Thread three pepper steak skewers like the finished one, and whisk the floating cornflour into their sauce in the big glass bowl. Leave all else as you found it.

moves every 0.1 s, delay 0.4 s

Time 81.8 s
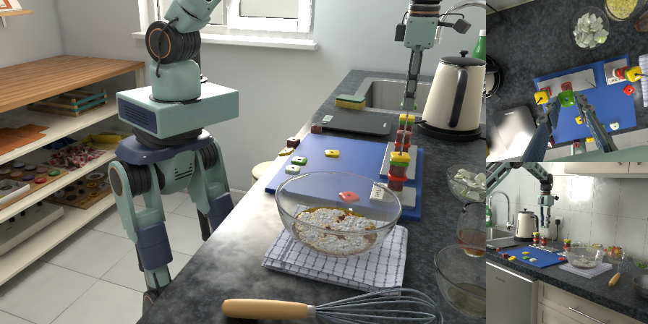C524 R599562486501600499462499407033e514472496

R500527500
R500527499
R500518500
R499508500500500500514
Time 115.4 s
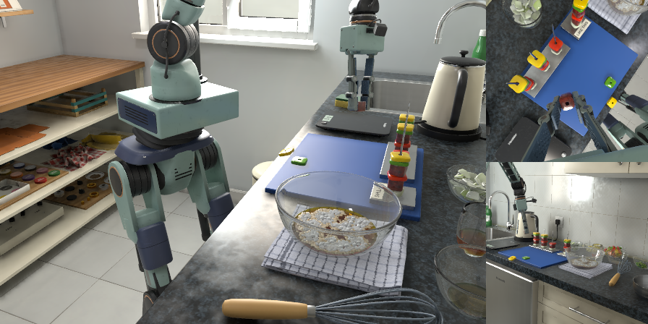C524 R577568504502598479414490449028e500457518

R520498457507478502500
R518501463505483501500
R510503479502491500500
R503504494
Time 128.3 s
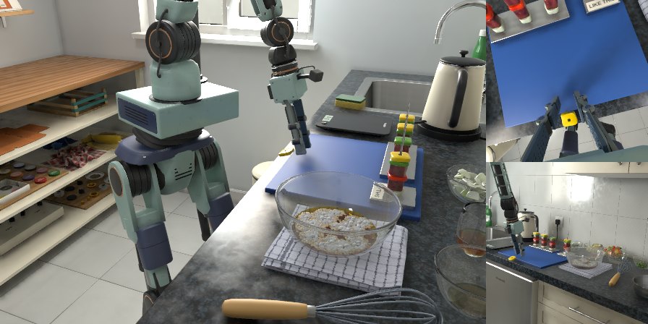C524 R541595498526596489460501408030e483450515

R512467493501500503500
R531472485502499506500
R543479479503499507500
R545481477503499506500e528510476
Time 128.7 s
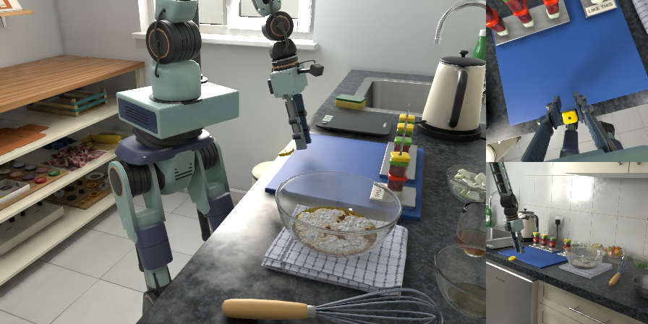C524 R540589498526596489460501408030e478449515

R546481476503499506500
R547481476502499506500
R545482476502499506500
R545482476502500506500
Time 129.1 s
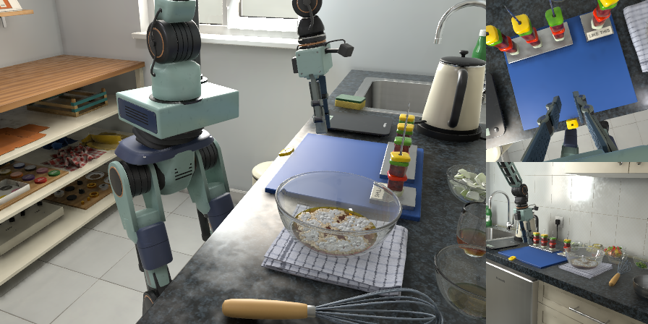C524 R554578491518598492461500408030e477449512

R546482476502500506500
R546482476502499505500
R545484477501499505500
R543488478501499505500
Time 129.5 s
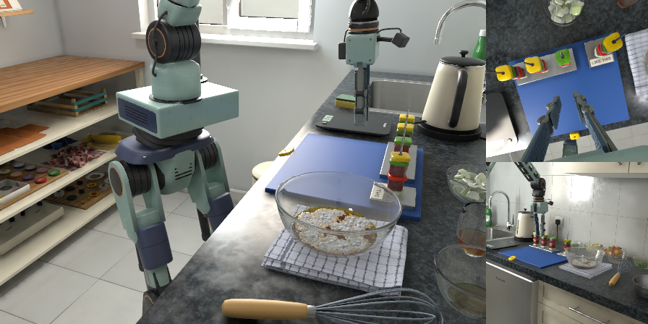C524 R574569480508600497462500407030e491456501

R538494480501499504500
R533500482501500503500
R528503485500500502500
R517505491
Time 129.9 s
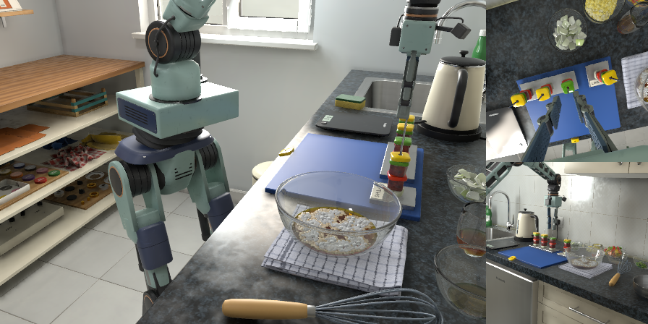C524 R593561470498600500463500407030e509470492

R506503497
R500501499
R500501500
R501502500500500500500
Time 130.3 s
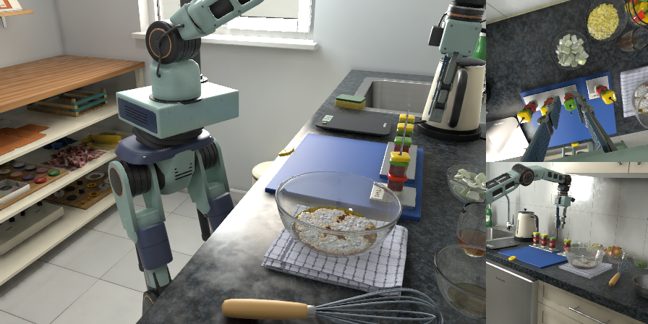C524 R606562463493600502463500407030e527492489

hold
R500500500
hold
R498499501500500500517
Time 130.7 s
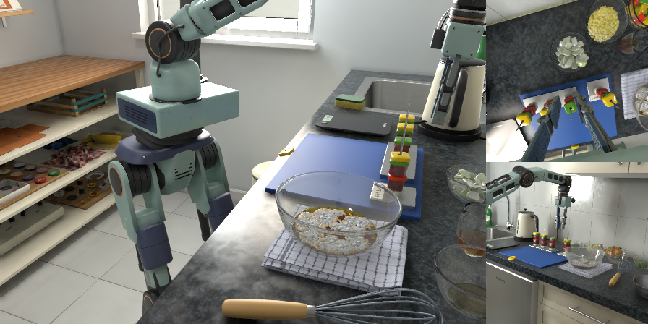C524 R607562462493600502463499407030e528494489

R487498506500500499500
R474497512
R462494518499500498500
R457495520499501498500
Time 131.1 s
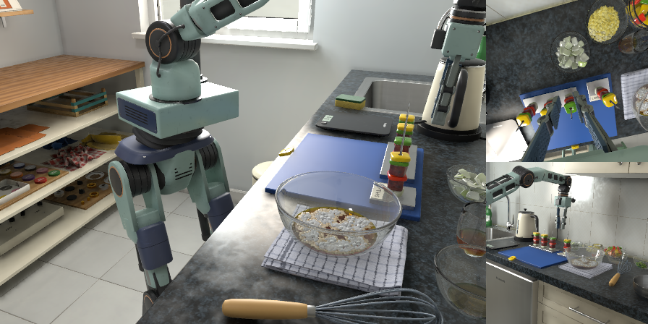C524 R607562462493600502463499407030e528494489

R454499522500501498500
R454503523500501498500
R455508523
R457512524500500499500
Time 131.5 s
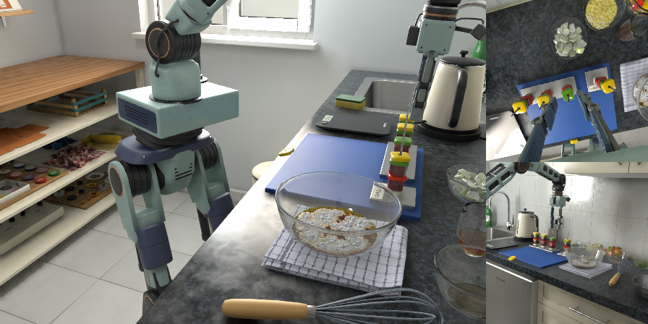C524 R594561468496600500463499407047e516478490

R459516523500500499500
R459518523500501499500
R459521523500501499500
R460520523499501499500
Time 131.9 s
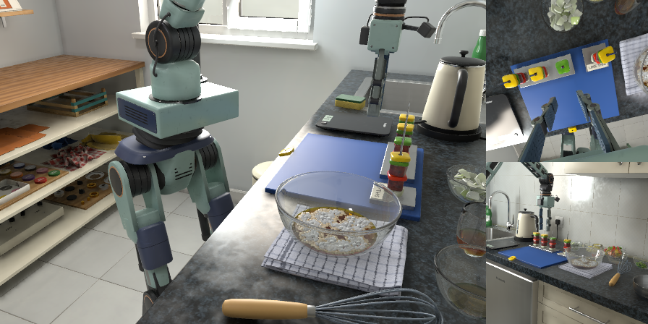C524 R575563478500600499462499407047e498461497

R460520523499500499500
R460520523500500499500
R460519523500501498500
R461520522
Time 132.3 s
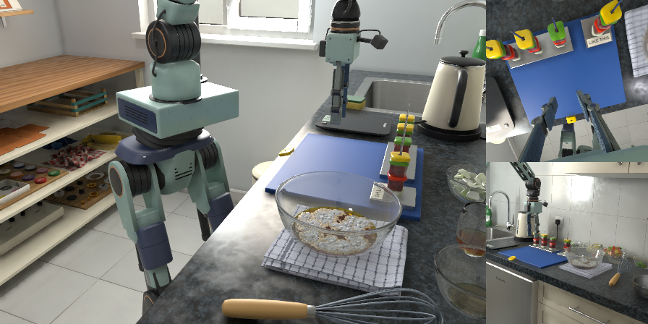C524 R557572489503600498461500408047e486453506

R468520518500500499500
R476520514
R486513508500500500500
R495507503
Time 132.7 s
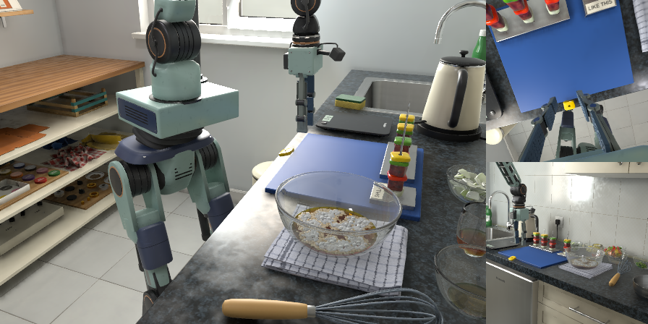C524 R539581499506600497460500408047e477448514

hold
hold
hold
hold
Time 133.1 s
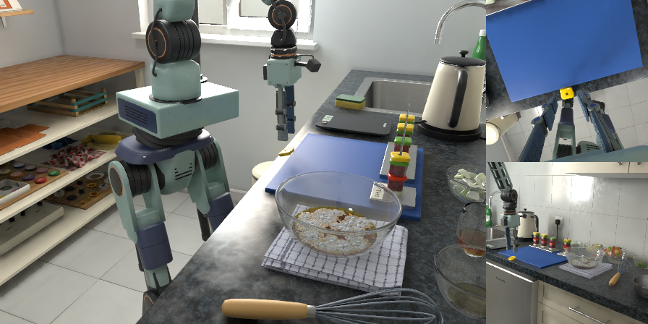C524 R531588504508600497460500408047e474447517

R499512499
R499523500
R500526500
R501522500e521509486
R500512500e512506492
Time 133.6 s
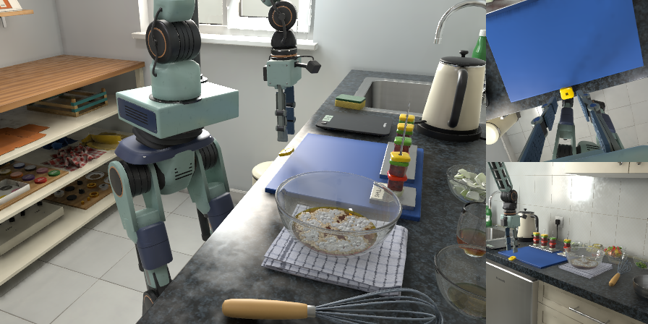C524 R531588504507600497460500408047e475448517

R500504500e504502498
hold
R500500500500500500483
R500499500
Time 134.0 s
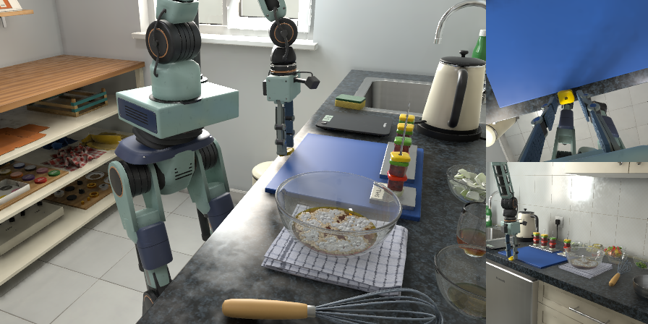C524 R531598504507600497460500408047e484451510

hold
hold
hold
hold
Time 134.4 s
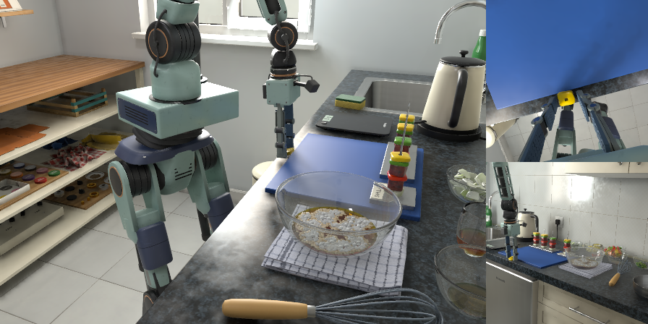C524 R531599504507600497460500408047e485452510

R500497500
R501483499
R504468497
R517465491501500503500
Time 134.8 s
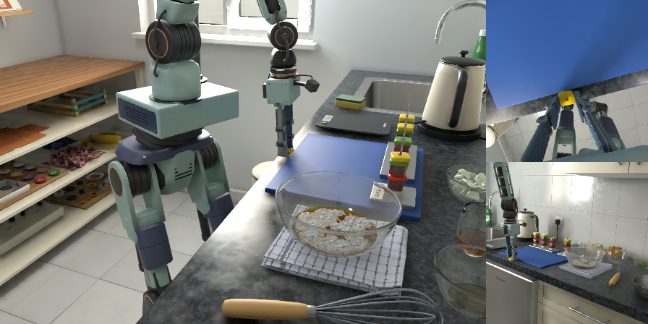C524 R531599504507600497460500408033e485452510

R531469483502500506500
R540475478503499507500
R543477476503499507500
R542479477502500506500
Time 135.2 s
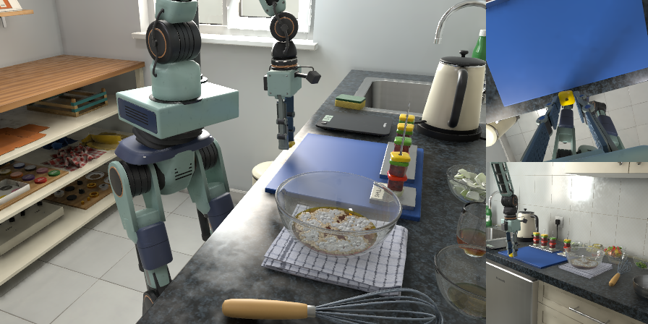C524 R531592504507600497460500408033e478449513

R542479477502500506500
R543478476502500506500
R543478476502499506500
R542478477502499506500
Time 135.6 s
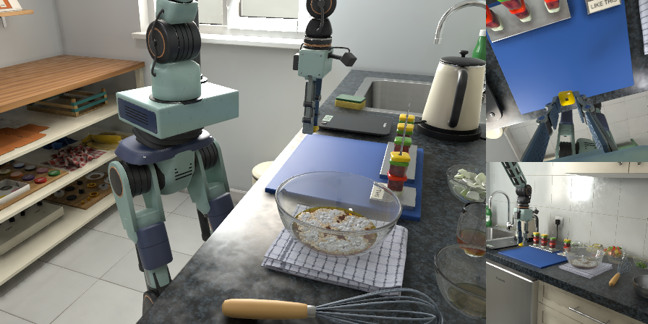C524 R547579495498600501461500408033e483452507

R542479477502500506500
R543482476502500506500
R542486476502499506500
R537494479502499505500
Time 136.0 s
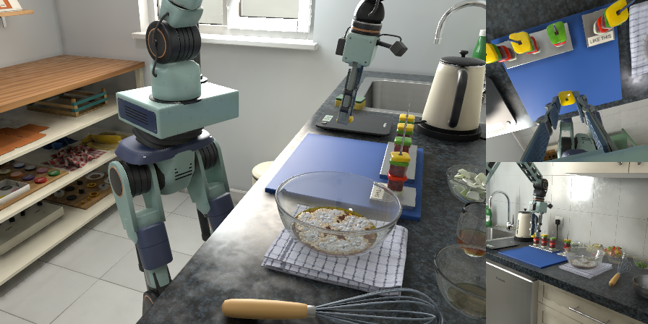C524 R565569484488599504461499408033e497460497

R532500482501500503500
R524503487500500502500
R512505494
R503505499
